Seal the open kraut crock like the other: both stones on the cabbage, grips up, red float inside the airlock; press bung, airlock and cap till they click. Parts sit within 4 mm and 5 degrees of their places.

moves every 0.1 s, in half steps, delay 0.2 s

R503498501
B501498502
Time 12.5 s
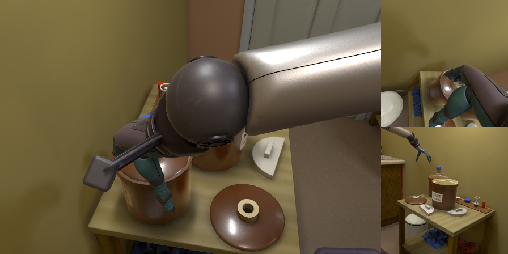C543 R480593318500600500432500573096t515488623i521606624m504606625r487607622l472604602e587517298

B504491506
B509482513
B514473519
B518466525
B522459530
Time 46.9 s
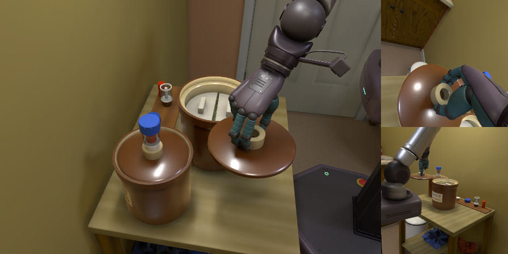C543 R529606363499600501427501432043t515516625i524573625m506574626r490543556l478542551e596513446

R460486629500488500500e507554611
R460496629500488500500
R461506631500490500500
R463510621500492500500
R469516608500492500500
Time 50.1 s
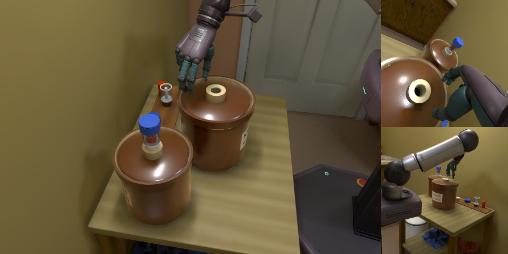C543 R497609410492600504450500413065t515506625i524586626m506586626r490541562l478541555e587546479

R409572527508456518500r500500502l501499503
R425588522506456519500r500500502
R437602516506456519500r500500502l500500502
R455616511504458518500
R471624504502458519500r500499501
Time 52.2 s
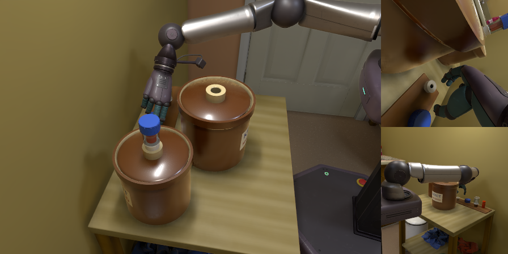C543 R472646419468595500500500400050t516516624i524581625m506581625r490540565l479539558e570585468

R498482510499548494500
R498486510499548494500e509462511
R496486511499548494500e507462506
R496488511498546495500
R496488511498546495500
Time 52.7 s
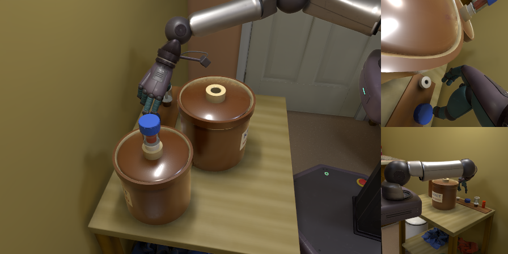C543 R471642423475596511463501407059t515510625i524584625m506584625r490540566l479539560e573575473

R496490511498548495500
R496492511497548493500
R496494511495548493500
R495498513496548495500
R495500513496548495500
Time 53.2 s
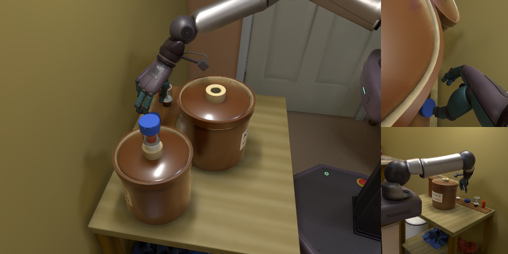C543 R470641425485598516433502426059t515510625i524584625m506584625r490540566l479539560e573565470

R496504511496548495500e492464466
R495506509494548496500e491468465
R495508509494548496500
R496508506494546496500
R498510505494546496500
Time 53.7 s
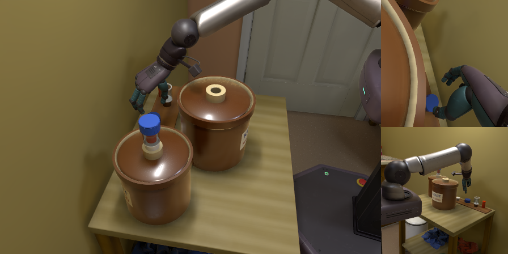C543 R469642427493598516413502450059t515510625i524584625m506584625r490540566l479539560e572558465

R498510505495548498500
R499510507495548498500
R496510506493548499500
R497510508493548499500
R497510508493548499500
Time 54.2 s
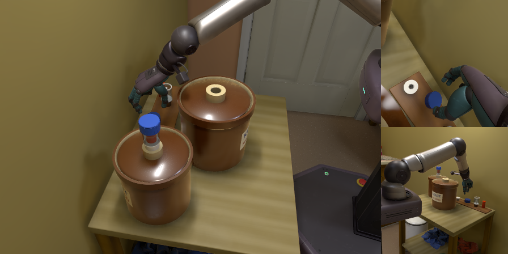C543 R468645428502599512401504486059t515510625i524584625m506584625r490540566l479539560e569550452

R499510507494548501500
R499510507494548501500
R499512507494548501500e486510463
R497512508494548501500
R496512511494548501500
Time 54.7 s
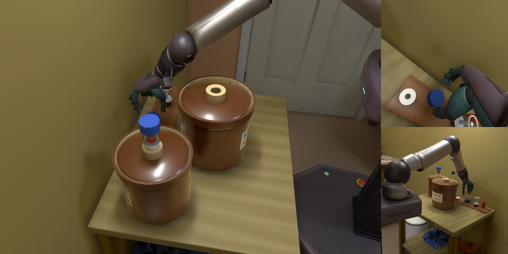C543 R467647430505600506402504522059t515510625i524584625m506584625r490540566l479539560e567549442

R497510512495546502500
R495508513495546502500
R496508515495544502500
R496508515495542502500
R497514512496530502500
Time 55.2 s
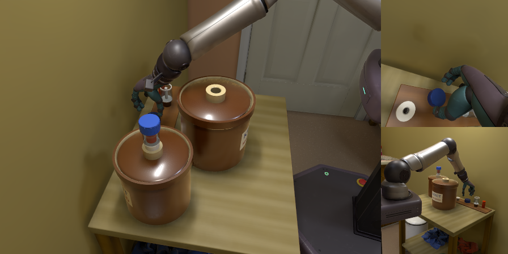C543 R466650432505600499416505553059t515510625i524584625m506584625r490540566l479539560e564553435

R499522507498518501500
R502520504
hold
hold
hold
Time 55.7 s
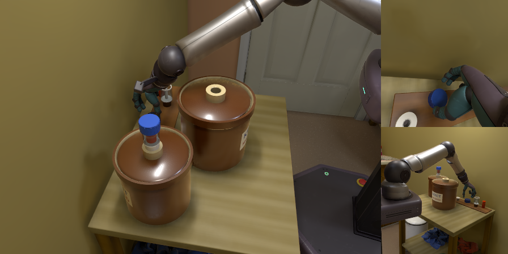C543 R465654433504600497424506565059t515510625i524584625m506584625r490540566l479539560e562557433

R503490488501506502500
R505480476503516501500
R507472462504526500500
R509470455505534498500
R512476449507540497500
R518484446507542497500
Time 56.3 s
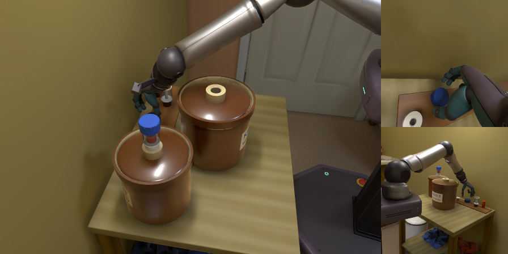C543 R466651430504600497429504570059t515510625i524584625m506584625r490540566l479539560e562556429

R524494446507542497500
R530500450507540497500
R533510455507536497500
R530516465505528498500
R521524478503518497500
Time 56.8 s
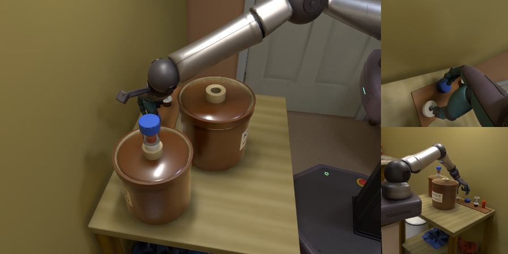C543 R470649418506600501456501590059t515510625i524584625m506584625r490540566l479539560e561563414

R511528491
R505522498
R503512501500502500500
hold
hold
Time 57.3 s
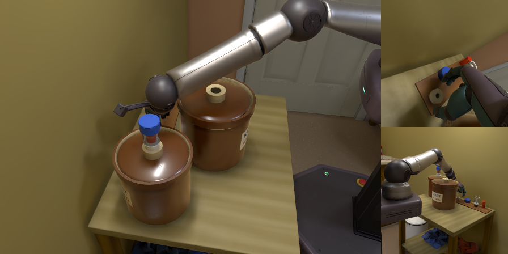C543 R473654414508600503466500594059t515510625i524584625m506584625r490540566l479539560e560569410

hold
R503510503t500505500i500495500m500495500
R503522503
R503530503i500495500
R503526501t500504500i500495500m500495500
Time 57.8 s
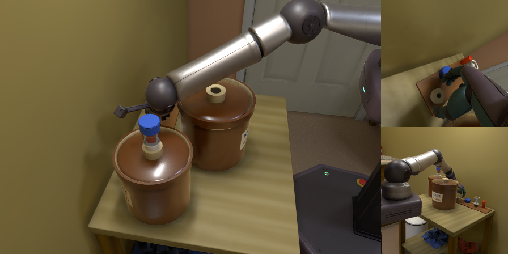C543 R473655414508600503466500594055t515512625i524582625m506582625r490540566l479539560e560570410

R503516501t500504500i500495500m500495500
Rt500504500i500495500
Rt500504500i500495500m500495500
Rt500504500i500495500m500496500
Rt500505500i500495500m500495500
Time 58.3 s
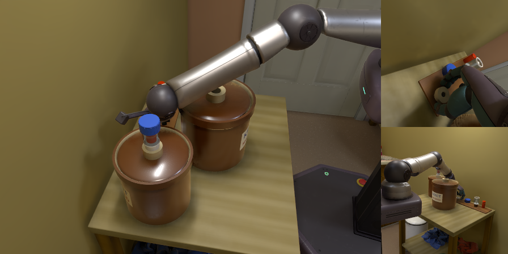C543 R473660414508600503466500594041t515518625i524573625m506574625r490540566l479539560e560573410

Rt499505500i500495500m500496500
Rt499505500i500495500m500496500
Rt500501500i500499500m500495500
Rt501505499i500498500m500499500
Rt501511498i499496499m500497499r500500498l500500498
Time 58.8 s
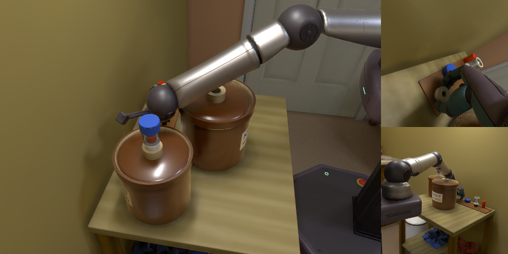C543 R473660414508600503466500594032t515522625i524568626m506568625r490540566l479539560e560573410

Rt501517496i499493498m500496498r500500497l501500497
Rm500494497
Rt501516496i499491497m500492497r500500497l501501497
Ri499491498r500500497
R503488501500498500500l500500498
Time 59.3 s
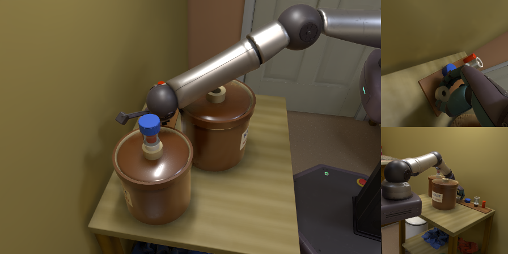C543 R473660414508600503466500594029t515524624i524568625m506569625r490540563l479539557e560573410

R503472501r500500497l500500498e501484508
R496442500500494500500e502470510
R487412499500486500500t502516496r500501497l500501498
R484388498500478500500
R490374498500472500500
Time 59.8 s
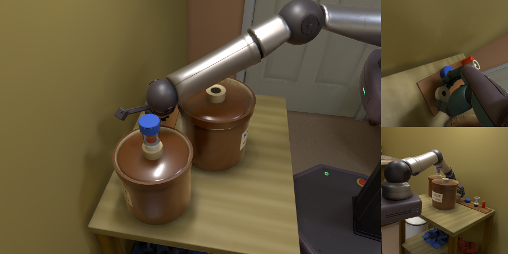C543 R472654414508600503464500593029t515524624i524567626m506568625r490540559l479540554e560570411

R505372496500468500500r499501498l500501498
R520372496500464500500
R537376495500464500500e551374537
R553382492499464498500r500502499
R571392487499466498500
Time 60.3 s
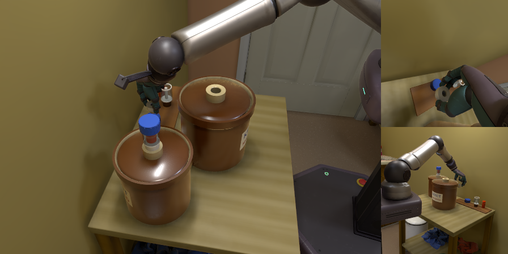C543 R473626413507600505442500582029t515524624i524568626m506569625r490541556l478541551e567544416

R585404485499466498500
R598418484500472500500
R608432483500478500500
R616448480
R623466477499494498500e589430509
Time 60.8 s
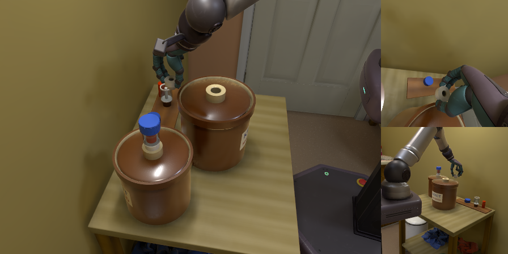C543 R490606410506600507425500566029t515524624i524568626m506569625r490543556l478541551e585519422

R617484477
R601500482
R573510488
R542518492
R519518498
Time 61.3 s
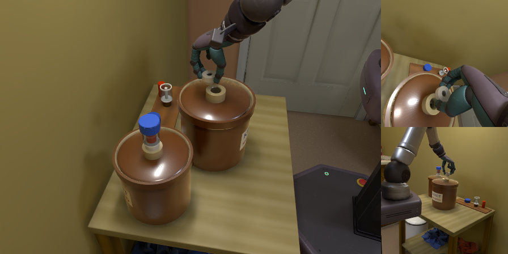C543 R513603405506600506423500564029t515524624i524568626m506569625r490543556l478541551e601507423

hold
hold
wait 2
R501500502498500501500
R499504503496500502500
R497508503495500504500
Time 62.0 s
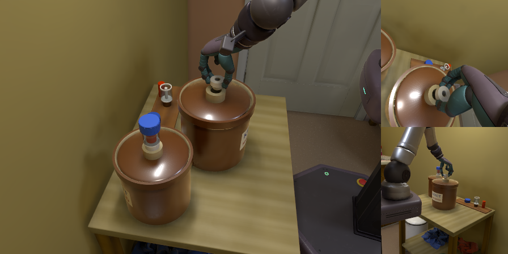C543 R515605405507600506423501564029t515524624i524568626m506569625r490543556l478541551e601507423

R499512503
R501512502
R503512501
R503512501
R503512501
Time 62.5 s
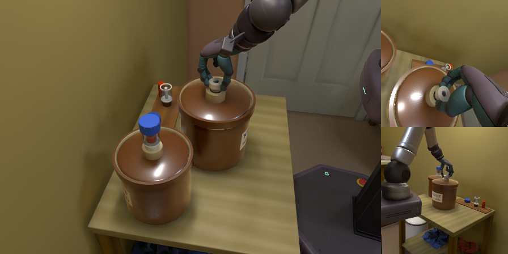C543 R514608405505600504423501564029t515524624i524568626m506569625r490543556l478541551e601507423

R503514501
R501512502
R503498501
hold
hold
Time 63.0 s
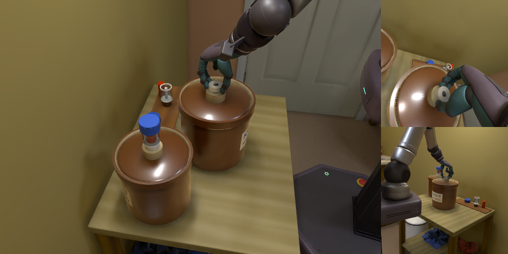C543 R514609405504600504423500564029t515523624i524567625m506568625r490543556l478541551e600508422

hold
hold
hold
R503498501t501509498i499495499m500496499
R503494501t500501500i500499500m500499500
R503484501t500498500i500502500m500502500
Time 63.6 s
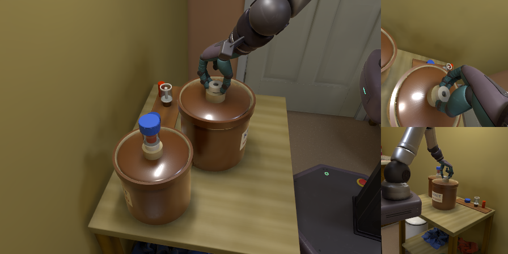C543 R514609405505600504423501564029t515524624i524567625m506568625r490543556l478541551e600508422

R503474501t500497500i500504500m500504500
R503476501
Rt500498500
Rt501500500i500502500r500498504l500500503
Rt500501500r500499504l500499503
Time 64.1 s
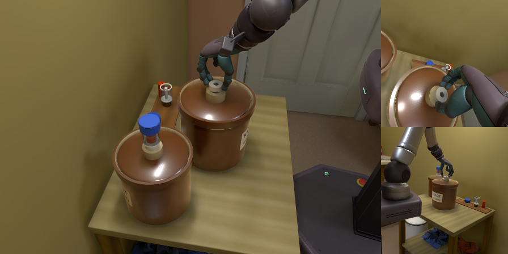C543 R514606405505600504423501564037t515520624i524571626m506572625r490543556l478541551e602507423

Rr500498507l501498506
Rl500499504
R503498501498500501500t500512500i500487500m500488500r500499506l501499505
R503496501t500512500
R503496503496500502500t500507500i500494500m500495500
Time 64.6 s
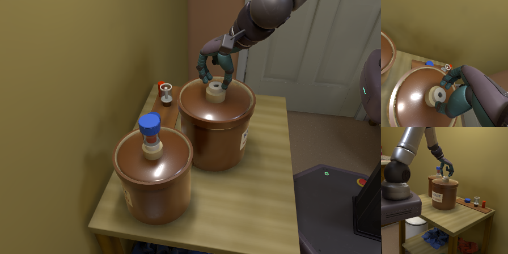C543 R514606405505600504423501564037t515521624i524572626m506572625r490541563l478540557e602507423

R503498503495500502500t500506499i499497499m500498499r499500500
R504500505495500502500t500503500i500498500m500498500r500500501
R506500504495500502500t500504499i500495499m500497499r500500499
R505500502495500502500t501507498i499494499m500495499r500500498l500500498
R505498502495500502500t500502500i500499500m500499500r500499500l500500501
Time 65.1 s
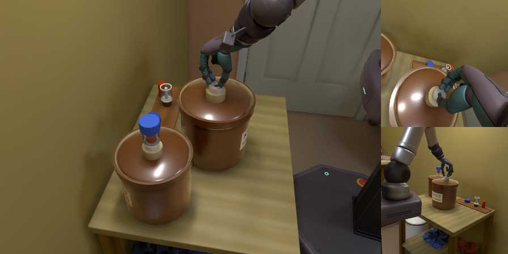C543 R514606405504600501423502564013t515533624i524561626m506561625r490540566l479539559e603506424

R503504503t500505499i500498500m500498500r500500499l500500499
R503514503496500502500t499497501i501503500m500501501r500500501l500500501
R503524501
R506532499i500504501r500500501
R505538498t500496501
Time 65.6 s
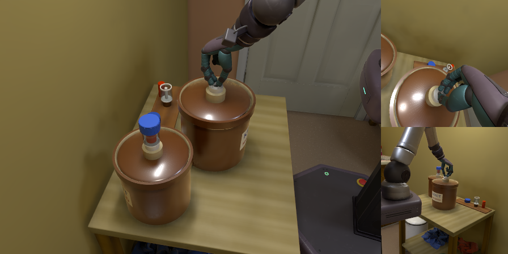C543 R514606406502600498423503564005t515537623i523556624m506558624r490540565l478539559e604506424

R506544499t500495502i501505502m500502502
R506546499500500496500t500494502i501506502
R506546499i501507502m501503502
R506538499t500493502
R504524500t500492503i502508503m501504503
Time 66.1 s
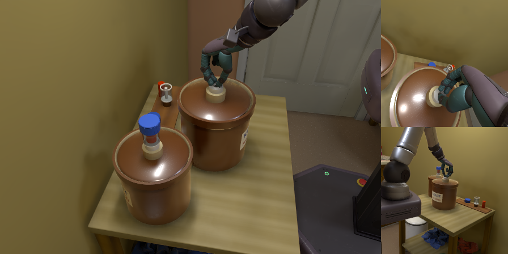C543 R514606406500600498423502564005t515538623i523557624m506558624r490540566l478539559e603506424

R504510500t500491503i502508503
R504496500t500490503i502509503
R503490501t500489502m501504503
Ri501508502m500504502
Rt500502499m500503501
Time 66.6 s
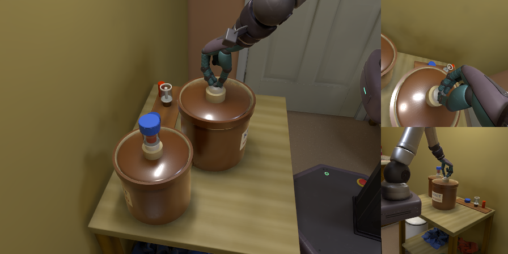C543 R515606405503600498423503564014t515531626i524560626m507560626r490540566l478539559e604506424

Rt500505499i499497499m500500499
Rt500506498i499494498m500498498
Rt500504499m500497498
R503496501t500496499i500503499m499504499
R502490504t500482500i500517500m500517500
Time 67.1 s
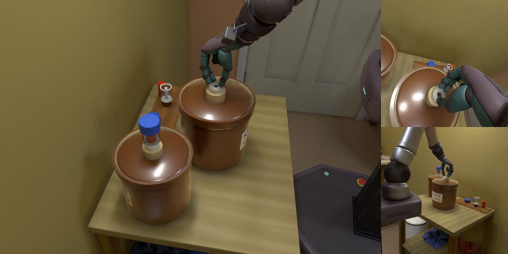C543 R514605406503600498423504564014t515533624i524562626m507561626r490540566l478539559e604506424

R495484513t500476500i500521500m500521500
R476482541i500519500m500519500
R453484573500498500500
R438496597501488502500
R431510607502476504500e471520554
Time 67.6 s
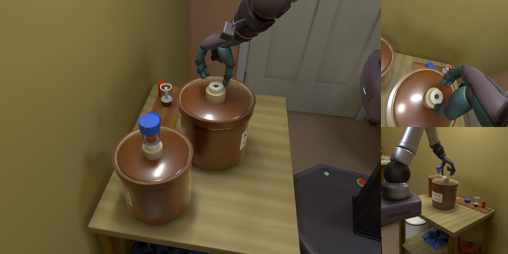C543 R512603409503600498423503564056t515511624i524582625m506582625r490540566l478539559e604506426

R433530606502466505500t500499500
R434544603502464505500
R437560595502470505500
R437572591502480504500
R441582585
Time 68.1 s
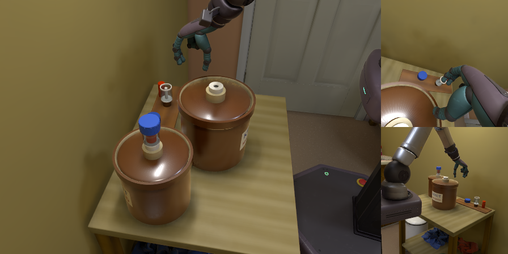C543 R497608431501600500412501548062t515508624i524585625m506585625r490540566l478539559e596512438

R442586582
R445590579
R448590575e440582542
R454586568
R462578558
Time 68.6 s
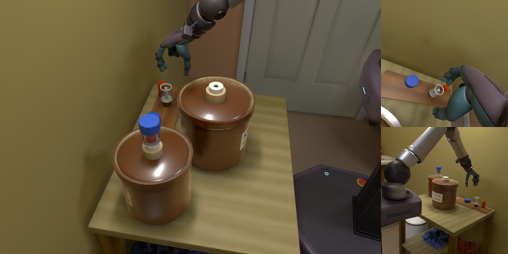C543 R484626449501600500409501542062t515508624i524585625m506585625r490540566l478539559e582527447

R475562537
R488546518
R498526505
hold
hold
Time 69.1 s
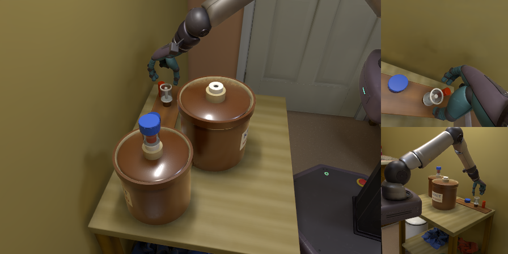C543 R477640458500600500409500542062t515508624i524585625m506585625r490540566l478539559e576537451

hold
R502516499t500506500i500495500m500495500
R502532499
R502542499i500495500m500495500
R502536499t500504500i500495500m500495500
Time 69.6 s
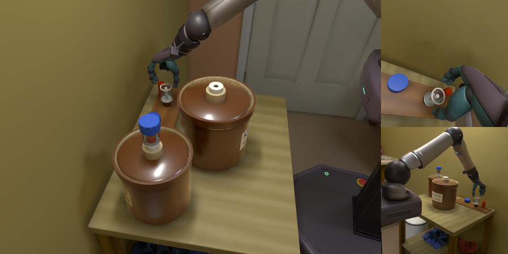C543 R477643458500600500410500543057t515511624i524583625m506583625r490540566l478539559e575539450

R503522501t500504500i500495500m500495500
Rt500504500i500495500m500495500
Rt500504500i500495500m500495500
Rt500504500i500495500m500495500
Rt500504500i500495500m500495500
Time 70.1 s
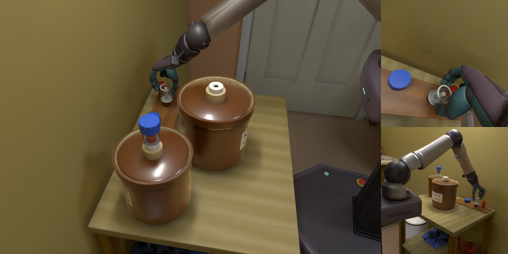C543 R477649458500600500410500543044t515517624i524576625m506576625r490540566l478539559e573541449

Rt500504500i500495500m500495500
Rt500499500i500495500m500500499
Rt500503499i500499499m500498499
Rt500512498i499496499m500495498r500500498l501500499
Rt501521496i499493498m500491498r500500497l501500497
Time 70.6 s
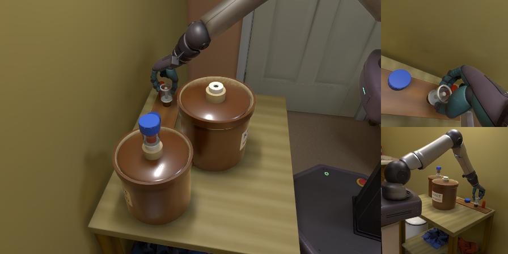C543 R477649458500600500410500543037t515518624i524569626m506571625r490540566l478539559e573541449

R502498499t501516497i499494499m500493498
Ri499492498m500491497r500500497
Rt501515497r500500497l501500498
R503496501t502516497l501501498
R503482501r500500497l500501498
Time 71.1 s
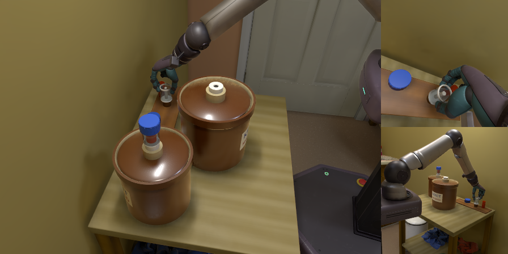C543 R477649458500600500410500543034t515521624i524569625m506570625r490540562l479539556e573541449

R504466498t502517496m499491497l500500498
R509444492499504503500i499492498r500501497l500500498
R519426479499510503500t501518496i499491498m500490497l500501498e527450486
R534408459500522500500l500501498e535432461
R544396441500532500500t501519496m500490497r500501499e542422440
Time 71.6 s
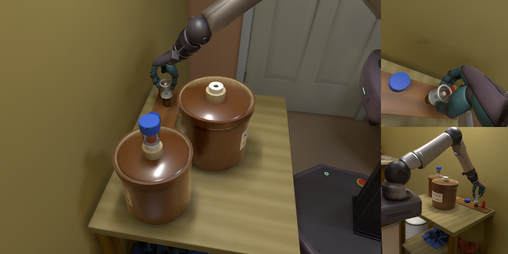C543 R478641456499600500410499545033t516521624i524569625m506570625r490540558l479540553e576536448

R552390429500540500500t501520495i498490498l500501499e547420427
R554386428500546500500t502521495m499489497r499501499e549426428
R555384430500548500500r499501499e551436436
R554382433500546500500e549444443
R555384430500540500500e551452452
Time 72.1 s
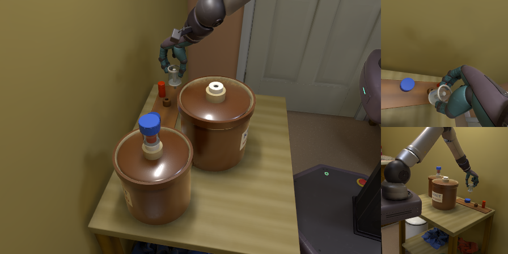C543 R488618442499600500427499568033t515521624i524569625m506570625r490542556l478542551e586519434

R556386428500532500500e551456458
R561396421500520500500e556458464
R567408414e558460468
R573430403e557464471
R577450396
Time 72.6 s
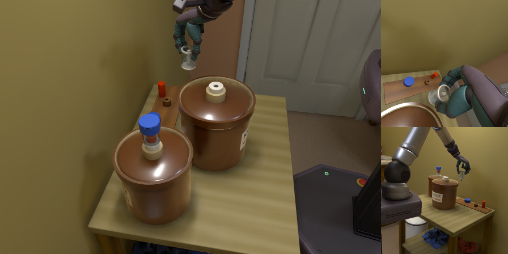C543 R500595426498600501443498582033t516521624i524569625m506570625r490542556l478542551e599509426

R574474400
R565490415
R543506444
R523514473
R508514492
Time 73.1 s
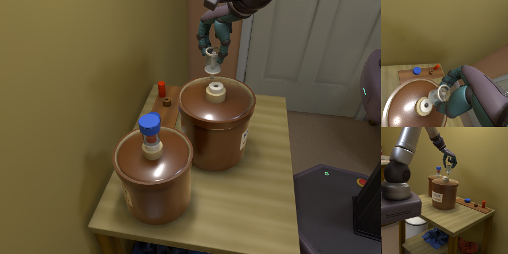C543 R514589407498600501443498582033t516521624i524569625m506570625r490542556l478542551e608504420

hold
hold
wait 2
R502504504499502498500
R500508504498502496500
R500512504t501521495m500489496r500501499
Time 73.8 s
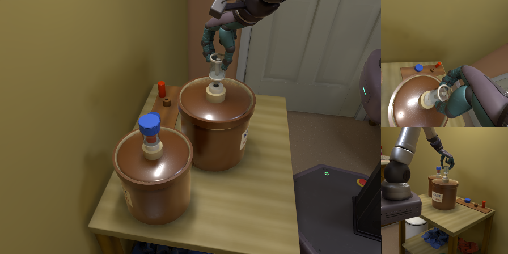C543 R515592406499600500443499582033t516521624i524569625m506570625r490542556l478542551e607504420

R501512502
R503512501
R504512500
R503514501
R503514501
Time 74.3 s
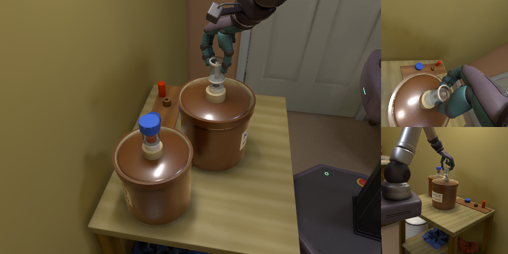C543 R514595406500600500443500582033t515521624i524569625m506570625r490543556l478542551e605505419

R503512501
R503512501
R503512501
R503512501
R503512501
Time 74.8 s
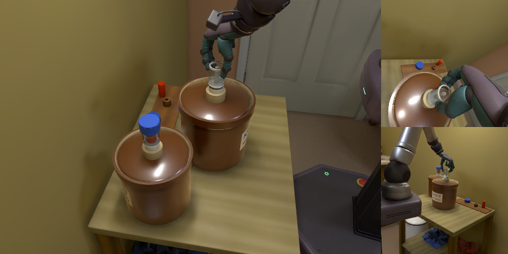C543 R514597406500600500443500582033t515521624i524569625m506570625r490543556l478542551e604506419

R503498501
hold
hold
R503498503
hold
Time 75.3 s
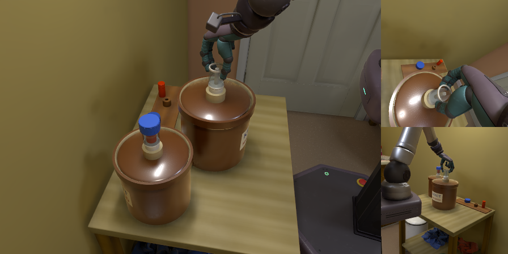C543 R514598406500600500443500582033t515521624i524569625m506569625r490543556l478542551e604506419

hold
Rt500519496i499491498m501490497
R503494503t500509498i499496499m500496498
R503476503t500499500i500501500m500501500
R503458501t500498500i500503500m499502500
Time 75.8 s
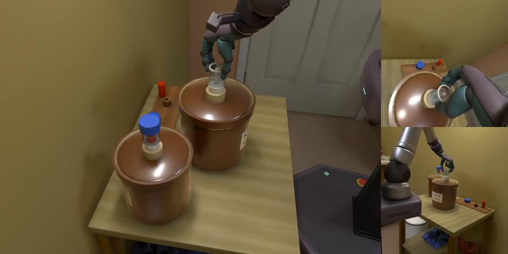C543 R514598406500600500443500582034t515521624i524569625m506570625r490543556l478542551e604506419

R503460501t500496500i500504500m500504500
R503476501m500503500
Rt500498500i500503500m500503500r500500501
Rt500501500i500503500r500499502l500500503
Rr500498506l501498505
